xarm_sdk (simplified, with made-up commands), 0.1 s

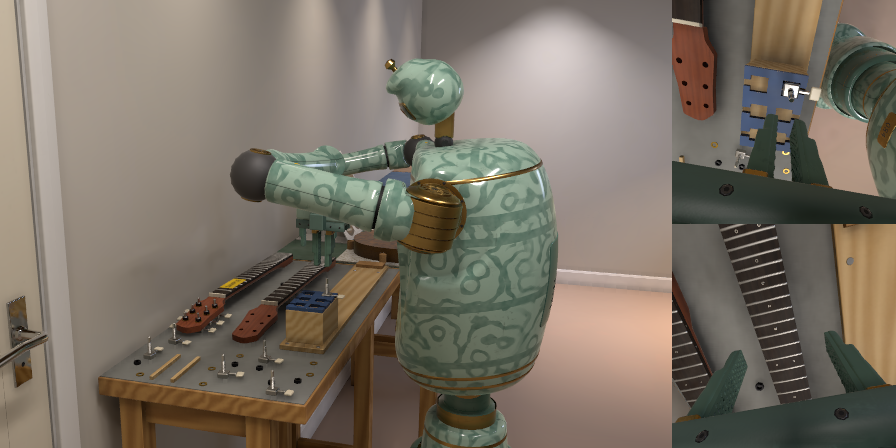R 469 -475 102, -1 0 -100, -100 3 1, 76. L 331 -38 178, 1 -1 -100, -100 8 -1, 14. Base. Camera -90 1447 606, 25 -94 -22, -97 -26 1
right.set_servo_cartesian([468.9, -474.6, 101.5, 179.5, -0.2, -91.5])
right.set_gripper_position(587)
left.set_servo_cartesian([330.7, -37.8, 177.8, -179.3, -0.3, -94.8])
left.set_gripper_position(108)
base.move(0.0, 0.0, 0.0)

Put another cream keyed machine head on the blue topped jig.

right.set_servo_cartesian([469.1, -473.9, 101.6, 179.5, -0.2, -91.5])
left.set_servo_cartesian([350.5, 8.6, 164.6, -179.4, -0.2, -95.2])
left.set_gripper_position(170)
